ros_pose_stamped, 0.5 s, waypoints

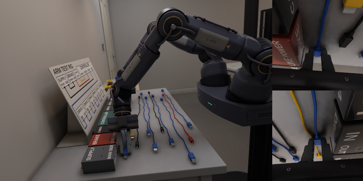R 566 -356 20, -1 -57 -82, 100 -2 0, 15. L 566 255 16, -1 57 -82, -100 -1 0, 15. Base. Camera 505 812 371, 0 -97 -25, -99 2 -10
right_pose: {position: {x: 0.5656, y: -0.3559, z: 0.0204}, orientation: {x: 0.682, y: 0.669, z: -0.211, w: 0.209}}
right_gripper: {position: 0.0148}
left_pose: {position: {x: 0.5665, y: 0.2553, z: 0.0156}, orientation: {x: -0.679, y: 0.669, z: 0.214, w: 0.212}}
left_gripper: {position: 0.0150}
base: {forward: 0.0000, left: 0.0000, turn_left: 0.000}

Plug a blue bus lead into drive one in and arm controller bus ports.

right_pose: {position: {x: 0.5662, y: -0.3514, z: 0.0465}, orientation: {x: 0.704, y: 0.653, z: -0.189, w: 0.204}}
right_gripper: {position: 0.0000}
left_pose: {position: {x: 0.5678, y: 0.2349, z: 0.0400}, orientation: {x: -0.701, y: 0.656, z: 0.188, w: 0.206}}
left_gripper: {position: 0.0001}
base: {forward: 0.0001, left: 0.0000, turn_left: 0.000}
